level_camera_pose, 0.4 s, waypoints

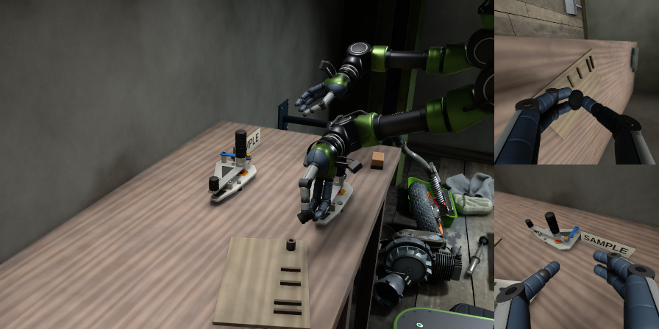R 169 418 1323, -81 57 -12, -15 0 99, 49, tips 0 -34 145, 12 33 146, -12 33 146. L 129 488 848, -31 67 -68, -48 -73 -50, 12, tips 0 14 144, 12 -15 146, -12 -14 146. Base. Camera 596, 0 41 91, 100 0 0
R542604581419557488485500599049t500500500i500500500m500500500 L532622462469567432452427450012t500500500i500500500m500500500 B500500500

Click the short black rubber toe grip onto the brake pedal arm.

R542604581419557487485500599050t500499500 L534622467457569442514442420000t500483493i500518493m500515494
